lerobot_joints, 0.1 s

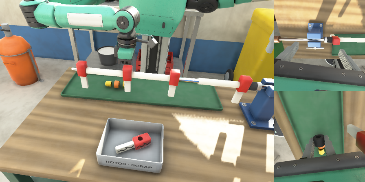R joints 83 20 -86 110 -96 94 -10, 480 0 75, 1 0 -100, 99 16 1, 26. L joints 140 71 -126 102 107 -99 28, 507 474 264, 0 0 -100, 0 -100 0, 110. Torso joints 546. Camera 1035 194 454, -76 -21 -62, -29 96 3
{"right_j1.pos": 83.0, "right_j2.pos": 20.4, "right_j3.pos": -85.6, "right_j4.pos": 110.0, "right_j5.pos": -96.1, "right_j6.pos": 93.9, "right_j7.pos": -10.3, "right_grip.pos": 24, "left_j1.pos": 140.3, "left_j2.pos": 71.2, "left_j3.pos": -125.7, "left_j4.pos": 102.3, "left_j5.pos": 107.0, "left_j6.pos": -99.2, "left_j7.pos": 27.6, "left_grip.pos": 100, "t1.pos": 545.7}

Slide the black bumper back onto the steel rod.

{"right_j1.pos": 84.7, "right_j2.pos": 25.4, "right_j3.pos": -83.7, "right_j4.pos": 111.2, "right_j5.pos": -93.5, "right_j6.pos": 95.4, "right_j7.pos": -14.2, "right_grip.pos": 0, "left_j1.pos": 140.3, "left_j2.pos": 71.2, "left_j3.pos": -125.7, "left_j4.pos": 102.3, "left_j5.pos": 107.0, "left_j6.pos": -99.2, "left_j7.pos": 27.6, "left_grip.pos": 100, "t1.pos": 545.7}
